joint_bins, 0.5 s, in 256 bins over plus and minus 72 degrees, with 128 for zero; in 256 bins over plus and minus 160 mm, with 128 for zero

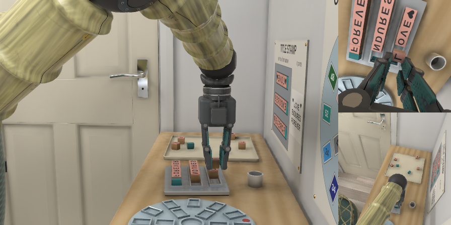R joints 145 49 38 116 -62 -72 -16, 638 -286 875, 0 0 -100, 89 -46 0, 21. Torso joints 418. Camera 148 -1005 1150, 45 87 -18, 89 -46 -1

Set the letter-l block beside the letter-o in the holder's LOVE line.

125 126 126 129 125 132 130 40 128
